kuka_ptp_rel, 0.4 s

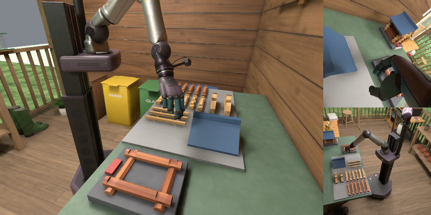R joints 23 50 -30 103 -6 0 44, 407 -424 138, 0 -2 -100, 26 -97 2, 31, tips 15 23 124, 23 70 126, 6 70 125, -10 40 66, -22 39 60. Torso joints 821. Base. Camera 305 -966 438, 9 89 -45, 100 -9 2

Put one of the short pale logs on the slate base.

PTP_REL {A1 -1.09, A2 -3.69, A3 6.17, A4 4.00, A5 -6.20, A6 -5.42, A7 -5.97}
GRIP(31.9)
